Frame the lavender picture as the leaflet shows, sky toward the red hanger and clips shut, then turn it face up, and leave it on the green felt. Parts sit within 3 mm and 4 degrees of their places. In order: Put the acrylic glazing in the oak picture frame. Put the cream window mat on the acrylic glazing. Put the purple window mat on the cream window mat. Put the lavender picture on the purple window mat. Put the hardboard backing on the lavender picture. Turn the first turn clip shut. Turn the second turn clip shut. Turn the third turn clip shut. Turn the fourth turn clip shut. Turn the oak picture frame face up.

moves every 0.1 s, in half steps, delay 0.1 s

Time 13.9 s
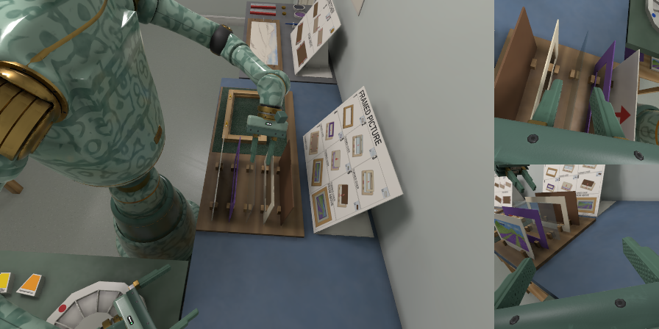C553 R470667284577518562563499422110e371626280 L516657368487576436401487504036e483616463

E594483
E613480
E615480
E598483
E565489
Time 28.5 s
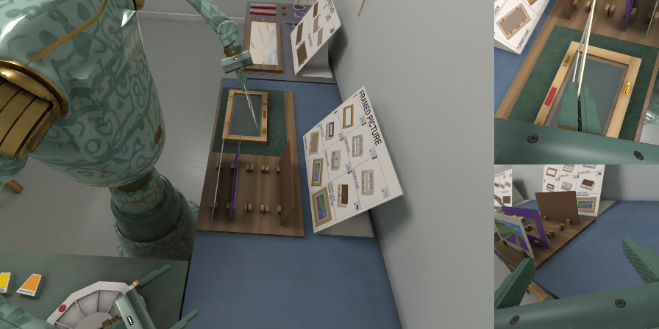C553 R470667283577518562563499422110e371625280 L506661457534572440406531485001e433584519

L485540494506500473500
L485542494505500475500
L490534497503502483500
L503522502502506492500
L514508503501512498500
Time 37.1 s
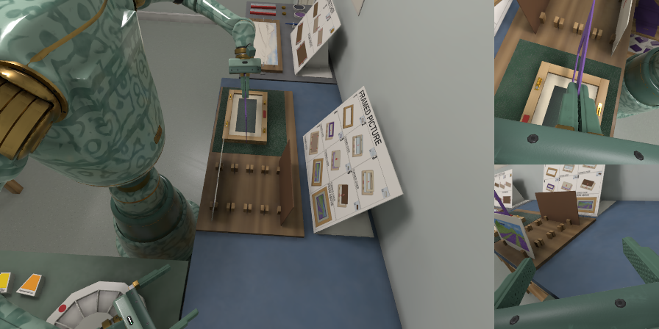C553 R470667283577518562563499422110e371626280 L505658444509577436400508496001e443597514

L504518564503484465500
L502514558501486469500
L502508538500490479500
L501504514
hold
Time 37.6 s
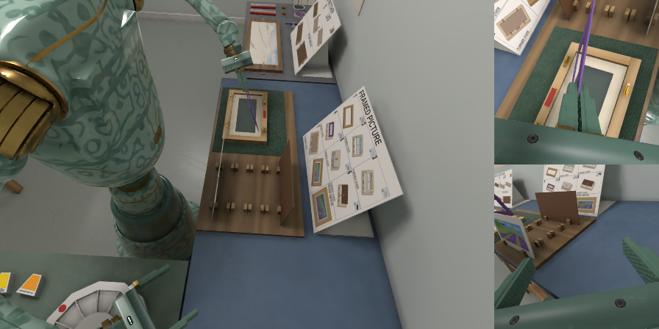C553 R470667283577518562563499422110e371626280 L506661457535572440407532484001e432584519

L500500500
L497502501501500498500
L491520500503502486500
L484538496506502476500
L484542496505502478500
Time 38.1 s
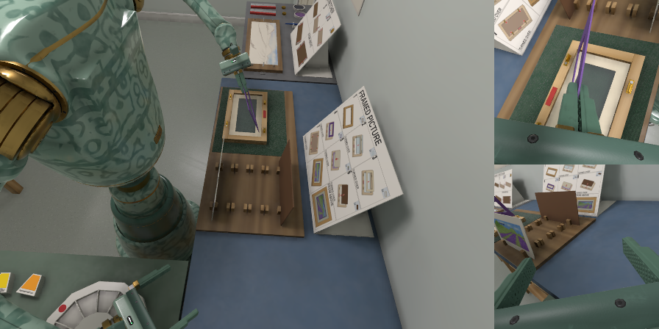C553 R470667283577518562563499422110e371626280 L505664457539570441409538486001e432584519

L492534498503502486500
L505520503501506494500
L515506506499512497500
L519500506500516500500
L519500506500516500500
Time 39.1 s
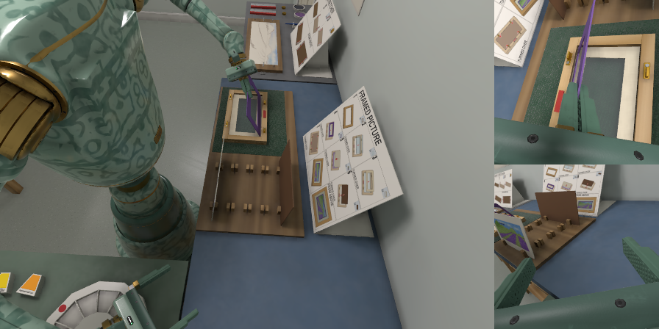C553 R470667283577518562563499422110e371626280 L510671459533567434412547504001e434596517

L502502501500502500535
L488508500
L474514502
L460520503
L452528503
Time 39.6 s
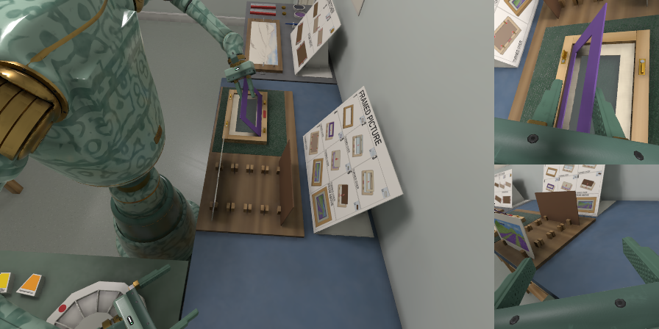C553 R470667283577518562563499422110e371626280 L506674459532567433412547505036e432596517

L455534503
L461538501
L472538501
L481536501
L491530500
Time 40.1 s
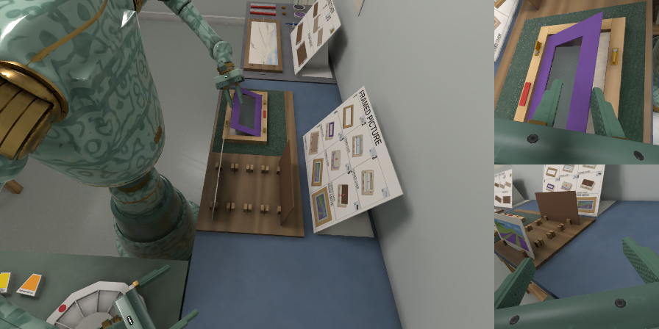C553 R470667283577518562563499422110e371626280 L497682459532567433412547505036e429597517

L497522501
L493512501
L483504502
L478500502
L479498500
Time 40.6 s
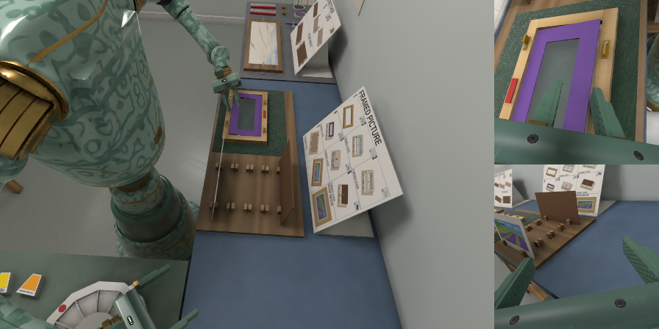C553 R470667283577518562563499422110e371626280 L494687460532567433412547505036e428601516

L487498499
hold
hold
L493466492503500502500
L487434482504500505500
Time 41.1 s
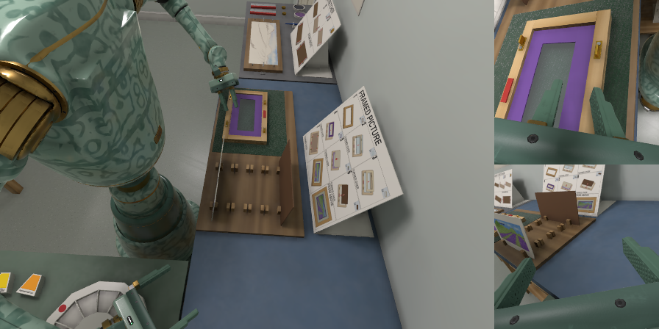C553 R470667283577518562563499422110e371626280 L492686460532568434412547505036e427599517

L489436466510500508500
L496454454511498509500
L500458447513498510500
L498458442514498512500
L500456438516496513500
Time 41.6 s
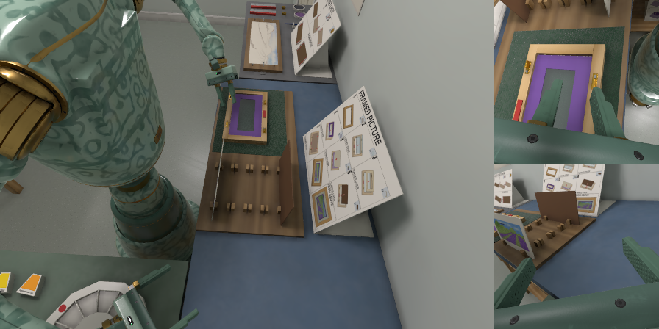C553 R470667283577518562563499422110e371626280 L490671449527576441409539509036e431586519

L499454431519496515500
L502454423521496516500e540564477
L502458419523494517500
L500466413524494518500
L498474409524496518500
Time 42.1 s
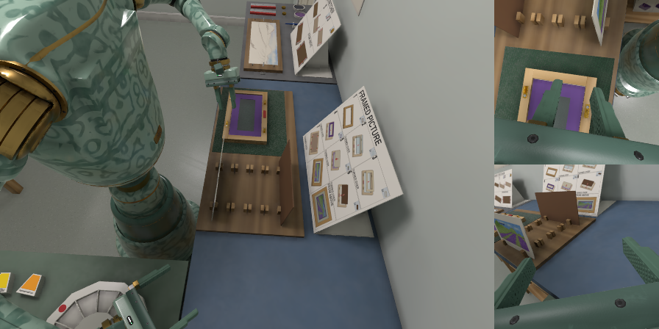C553 R470667283577518562563499422110e371625280 L490659428517589457403524511036e440600514

L497482407524496518500
L495490406526496519500
L493498405527496522500e623514381
L493502405527496522500e621482377
L495504406526496519500e608462375
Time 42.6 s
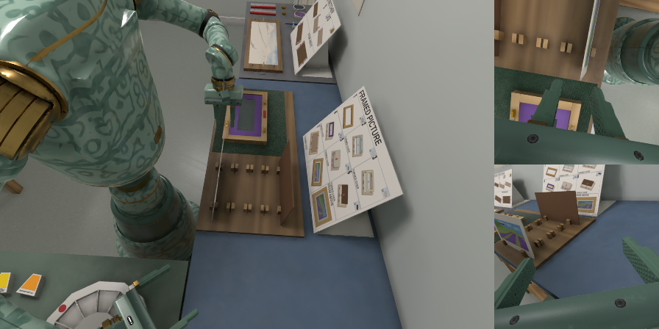C553 R470667283577518562563499422110e371626280 L489656403502598480401504510036e470615487

L495502406524496518500e590452371
L495502406523496520500e565460367
L496500429517496514500
L497498469508498507500
hold
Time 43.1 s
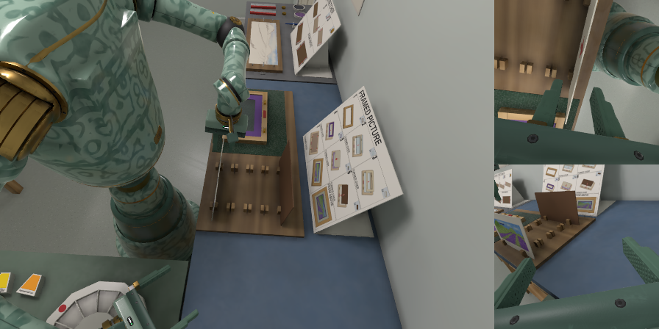C553 R470667283577518562563499422110e371625280 L488657381487599501401487505036e491605454

hold
L500506500
L496536500498502499500
L492566502
L491570504498500499500
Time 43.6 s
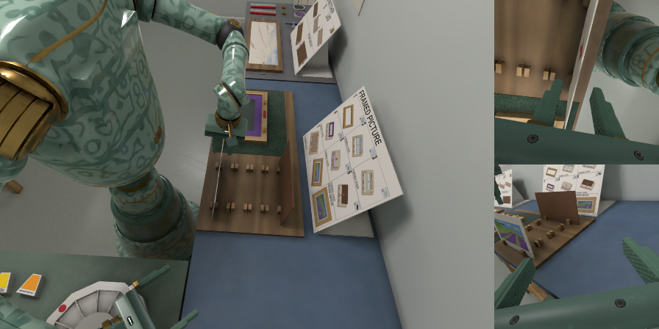C553 R470667283577518562563499422110e371625280 L487663381487599500401487506036e491607453

L492554502e491518504
L495530502e498502503
hold
hold
hold
L500498500500500500464
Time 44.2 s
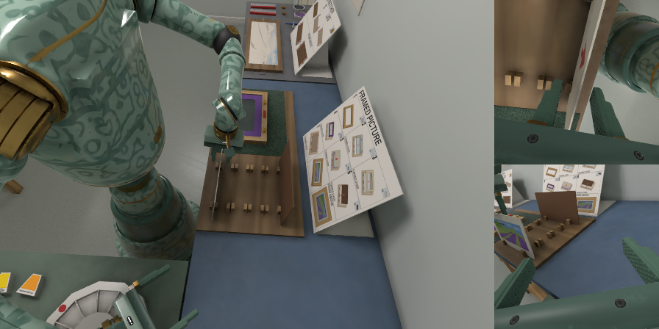C553 R470667283577518562563499422110e371625280 L486672381487599500401487506036e488611453

hold
hold
hold
hold
hold
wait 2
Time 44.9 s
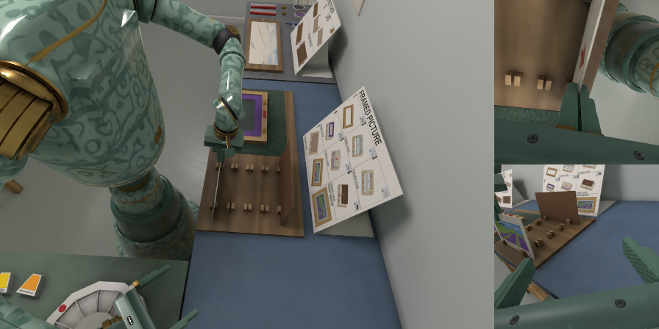C553 R470667283577518562563499422110e371625280 L486672381487599500401487506001e488611453

hold
hold
L506460501
L512422507
L514420533
L512440564
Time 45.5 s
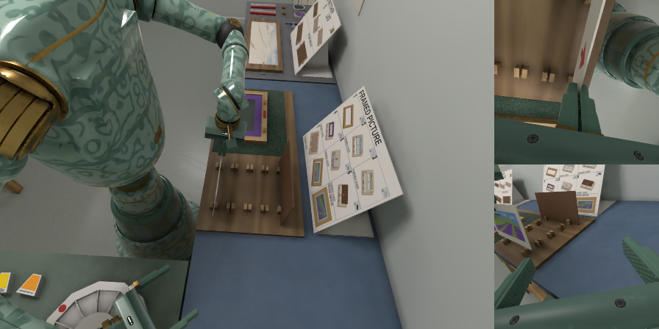C553 R470667283577518562563499422110e371625280 L488662382487599500401487506001e491606454

L510466590
L505486606e472484601
L503496609
L505498610
L505498610
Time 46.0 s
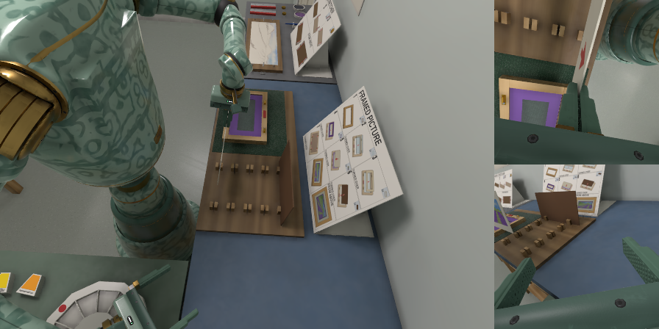C553 R470667283577518562563499422110e371626280 L490655408487599499401488506001e486599477

L505500610
L505498610
L506498609500496500500
L507500607502480501500
L507502598503464499500
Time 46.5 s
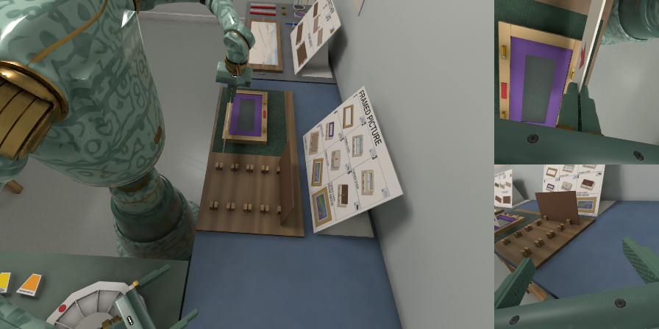C553 R470667283577518562563499422110e371626280 L492655437487599499401487503001e470592501

L512502573505444496500
L514504549506428494500
L515504536507420495500
L513504535506420494500
L515504536506420494500
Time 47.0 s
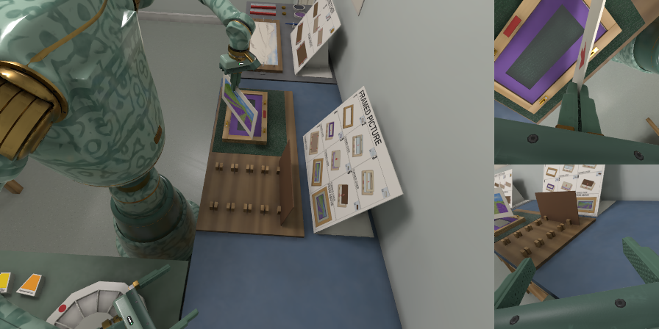C553 R470667283577518562563499422110e371626280 L495656453493600497416492446001e456589511

L515504536506418494500
L514504533506418494500
L512504527506420494500
L511504513506418497500
L507506495506418501500
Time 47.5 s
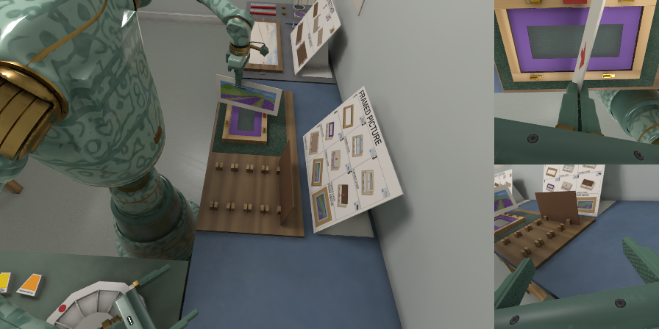C553 R470667283577518562563499422110e371626280 L499658462500600499477499403001e450588514

L507506483505418503500
L505504478505420503500
L505506478504420505500
L505506478504420505500
L505504478505418503500
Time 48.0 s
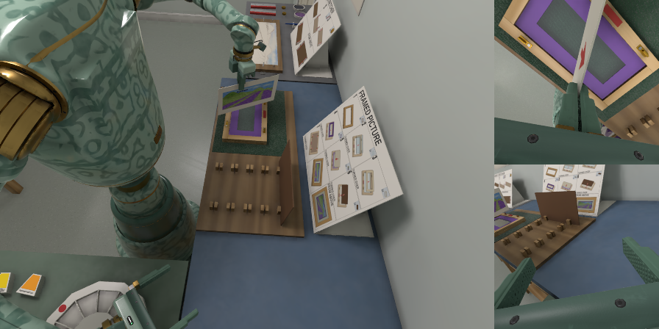C553 R470667283577518562563499422110e371626280 L501659457496600502551504414001e455594510

L504506477507418504500
L504506477504418505500
L505504478505424503500
L502502488503454502500
L500500496502484501500
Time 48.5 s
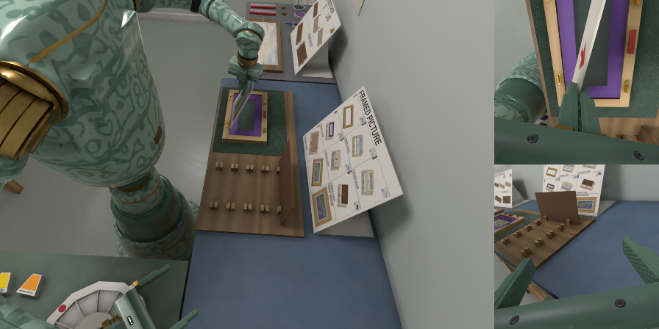C553 R470667283577518562563499422110e371626280 L502661451490600502595510470001e460600505

L500500500
hold
L500504500499500502500
L503522499503500511500
L505538498508498518500
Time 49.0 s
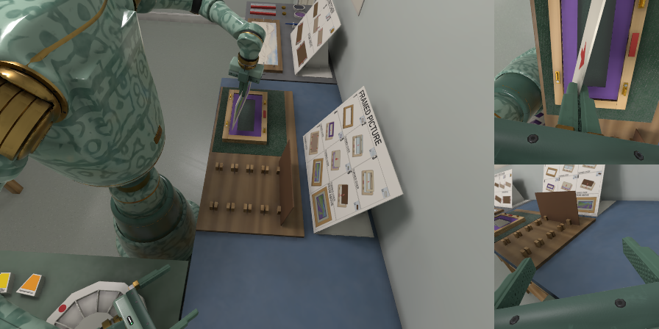C553 R470667283577518562563499422110e371626280 L502662451489599502596511473001e460601504

L501532498507494513500
L493518501503490506500
L485506503500486500500
L483500502500484500500
L483500502500484500500
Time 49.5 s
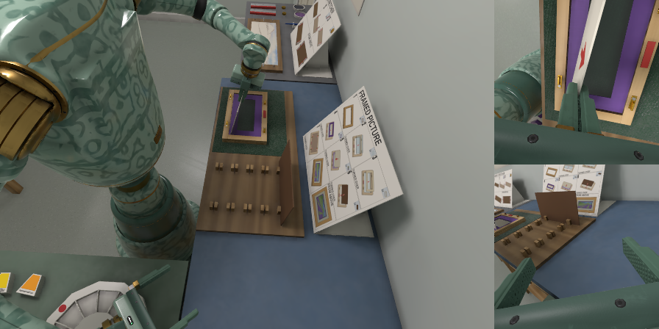C553 R470667283577518562563499422110e371626280 L501668451480598504596520482001e463604501

L485500503500486500500
L484500505500486500500
L486500504500488500500
L490500501
L497500501500498500540
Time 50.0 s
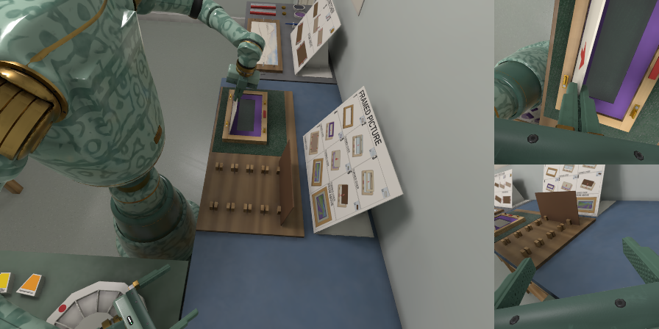C553 R470667283577518562563499422110e371626280 L497668452480598502598520494001e459605503

L502506501500500500540
L507512499500500500540
L523518499500500500512
L540522497
L548524497
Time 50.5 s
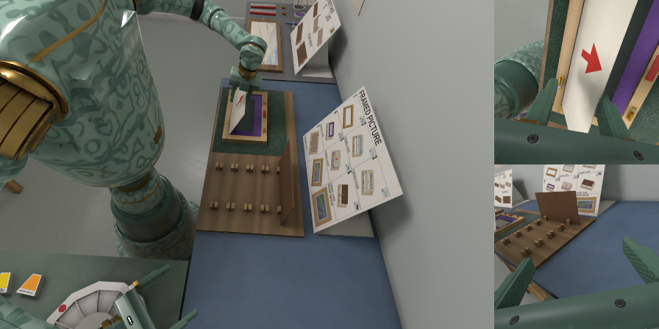C553 R470667283577518562563499422110e371626280 L500671452480598502598520495046e460606502

L548526497
L545530497
L540534497
L533536498
L526536498
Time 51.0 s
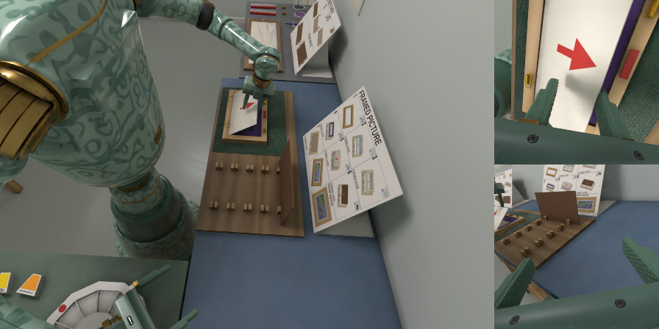C553 R470667283577518562563499422110e371626280 L513680451479598502598521494046e468611493

L518536501
L512532500
L504526500
L500520500
L507512499
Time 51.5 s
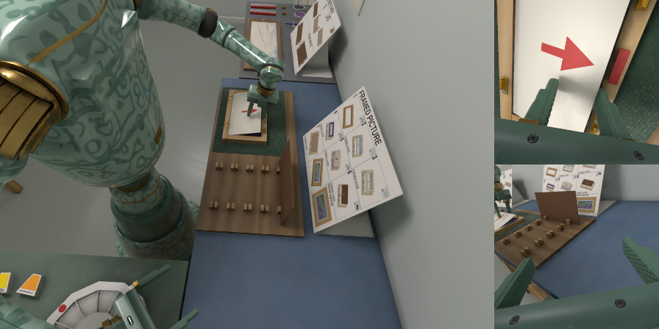C553 R470667283577518562563499422110e371626280 L516688451480598502598520494046e469614489

L514504499
L522498498
L521498500
L512498500
hold
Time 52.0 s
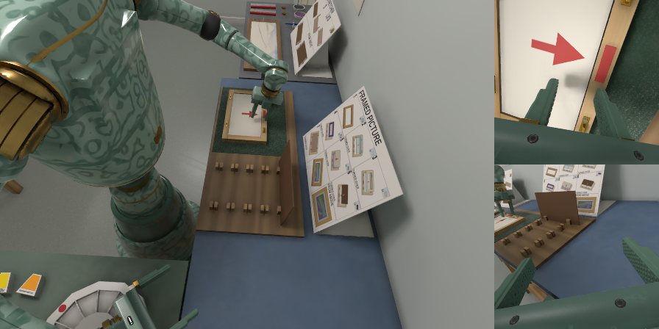C553 R470667283577518562563499422110e371626280 L521689451480598502598520495046e472615486

hold
L509466491497508498490
L521434479490522497500
L522432460483542493500
L518448443475560491500
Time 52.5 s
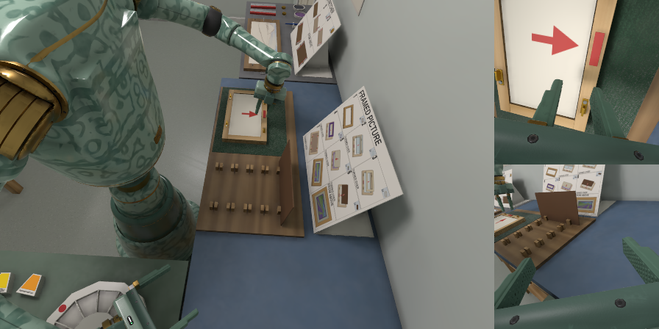C553 R470667283577518562563499422110e371626280 L523680448482598499597518482036e473612486

L517456436472568489500
L518458435472570489500
L518456435473570487500
L516454434473570487500
L514456434472570489500
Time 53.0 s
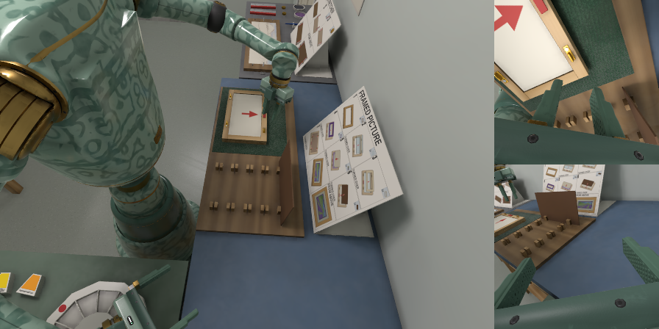C553 R470667283577518562563499422110e371626280 L528668430487598485567497426036e478607484

L515456433472570489500
L516460434474570485500
L516466434473570483500
L517476432474568477500
L518486430475566470500
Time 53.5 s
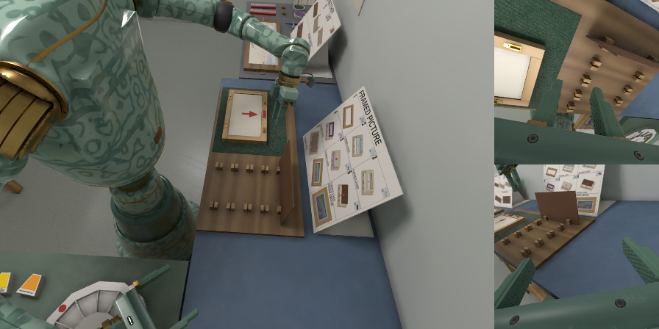C553 R470667283577518562563499422110e371626280 L532658412485594470506470405036e485603477

L518496430475564466500
L518500430474560465500
L520500431474560465500
L517500432475560463500
L518500430475560463500
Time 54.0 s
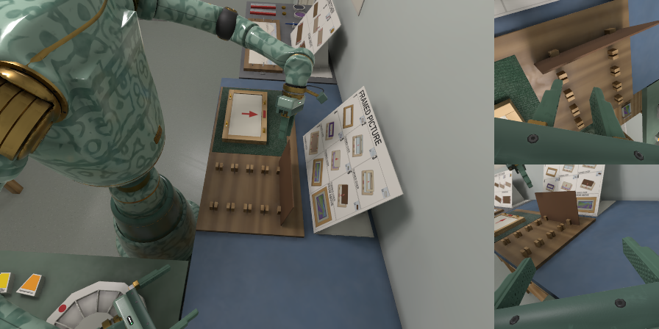C553 R470667283577518562563499422110e371626280 L537657393491589455443459429036e488604467

L517502432474560465500
L515500431475560463500
L515500433475558463500
L515500433475560463500
L513500436477556467500
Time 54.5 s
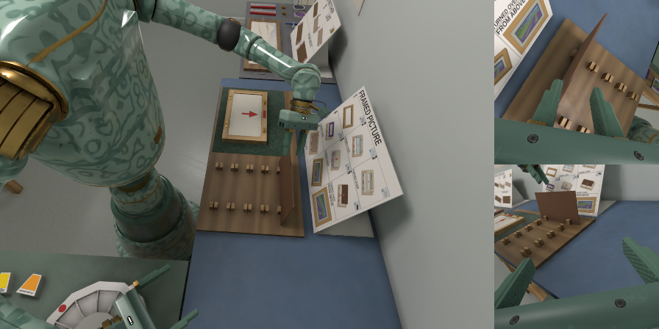C553 R470667283577518562563499422110e371626280 L541657374490580440405474482036e491606454

L508500461487534479500
hold
hold
hold
L500500500500500500500
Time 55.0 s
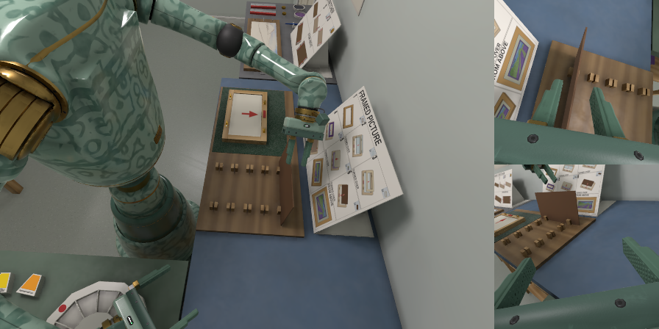C553 R470667284577518562563499422110e371626280 L543657368487576436401486505036e492606444

hold
L497518498
L490552497498500499500
L489568496498502499500
L489562499
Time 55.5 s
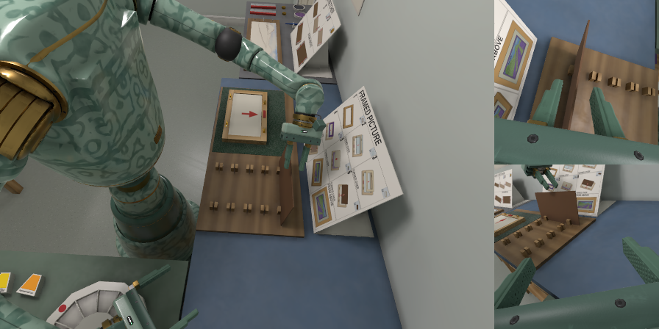C553 R470667283577518562563499422110e371626280 L542665367486575436401486505036e491608443

L494542499
L496518500
hold
hold
hold
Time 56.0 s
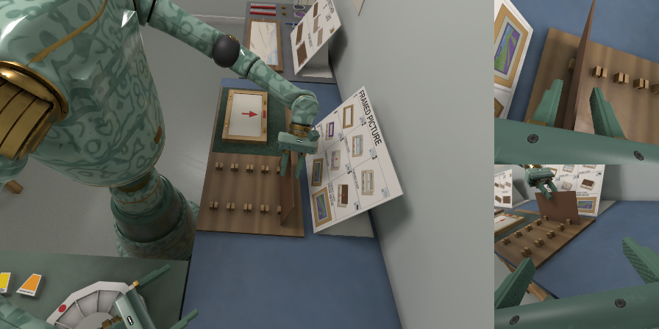C553 R470667283577518562563499422110e371626280 L541672367486575436401487506036e489612440

L500500500500500500464
hold
L500498500
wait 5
L500496500
hold
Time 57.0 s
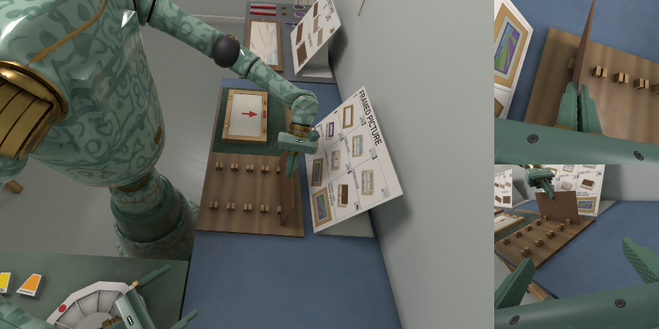C553 R470667283577518562563499422110e371626280 L541672367486575436401487506002e489612439

L502496501
hold
hold
L506460501501500498500
L510422508
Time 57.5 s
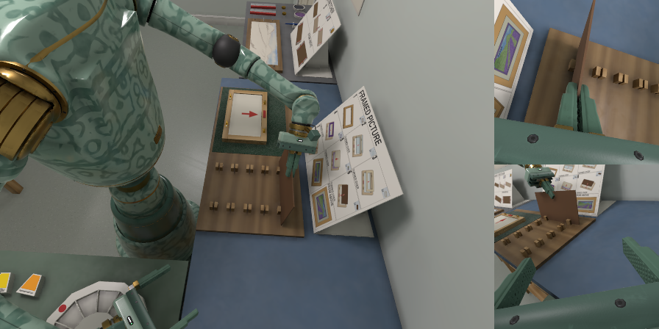C553 R470667283577518562563499422110e371626280 L541671367486575436401486506002e489611439

L512420536e508478555
L509440567
L508464589500500500500
L506484601
L503496607
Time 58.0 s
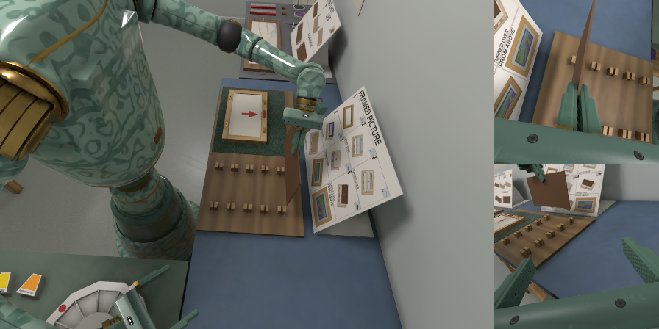C553 R470667283577518562563499422110e371626280 L544655379488576437401488505002e491606455

L504498608
L504498608
L503498607
L503496607500500500500
L499498605
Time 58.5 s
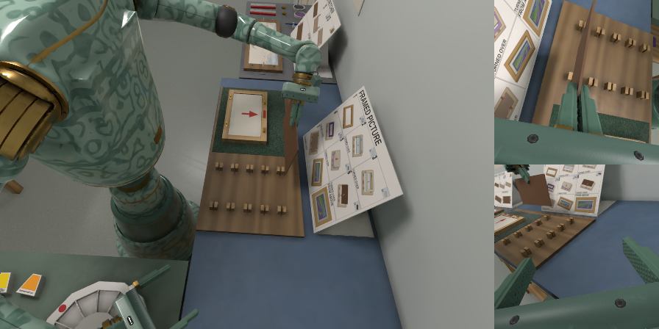C553 R470667283577518562563499422110e371626280 L545655408487576436401488505002e486604473

L485500601500498496500
L469504597500494488500
L449510588501492482500
L430512576501490478500
L419512563502490476500
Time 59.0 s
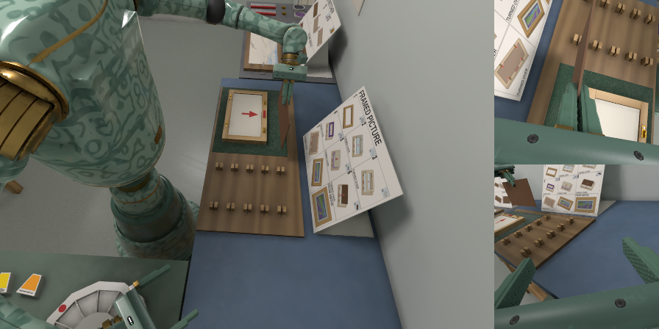C553 R470667284577518562563499422110e371626280 L537656436499577436400498500002e467603499

L417512555500490475500
L416514552500488475500
L415514554501488473500
L414512553501490473500
L420510549500490475500
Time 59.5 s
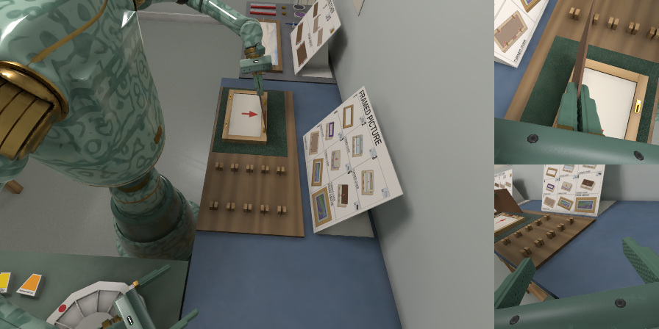C553 R470667283577518562563499422110e371626280 L517660450522576439403521490002e443595515

L451506530499494486500
L485502510500498496500
hold
hold
hold
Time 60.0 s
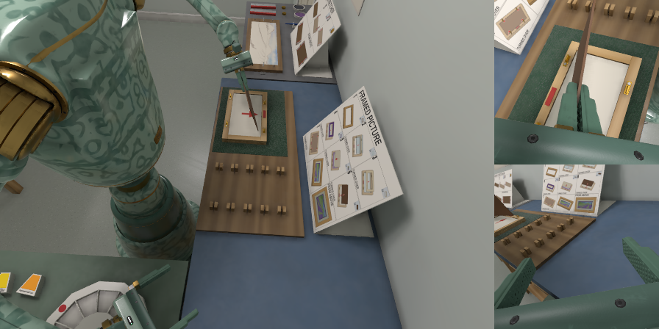C553 R470667283577518562563499422110e371626280 L506661457534573440406532485002e433583519

hold
L500500500
hold
hold
hold
L489524496501500482500
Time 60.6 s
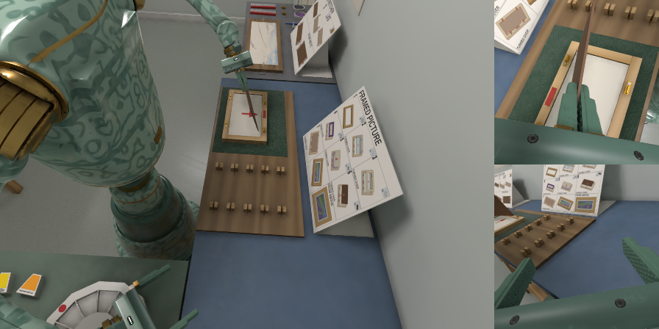C553 R470667283577518562563499422110e371626280 L506661457534572440406532485002e433584519

L479544493504502468500
L486540497505504475500
L501526503501506489500
L513514505499512497500
L520504504501516498500
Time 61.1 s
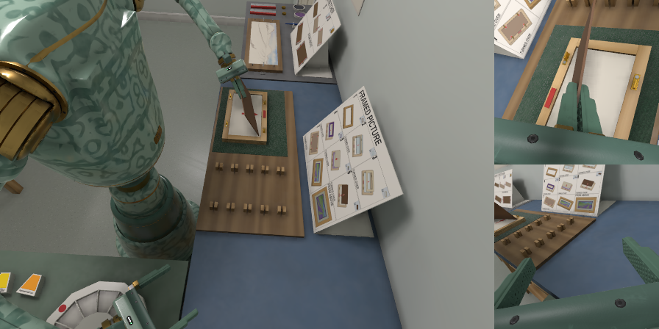C553 R470667283577518562563499422110e371626280 L504670457543567440412547490002e432587519

L522498505500516500500
L522498505500516500500
L522498505500516500500
L518500505500512500500
L510500503500506500500
